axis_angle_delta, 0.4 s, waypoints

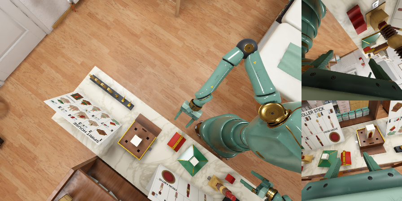R 355 -483 1119, 74 13 -66, 17 -99 0, 68. L 293 44 1004, 7 -74 -67, 80 -36 48, 110. Base. Camera 513 -577 2166, -11 -11 -99, -71 70 0

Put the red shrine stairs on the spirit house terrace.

right position: 0.0 0.0 0.1
left position: 3.0 0.1 -1.3; rotation: 0.28 -0.76 -0.58 57.4
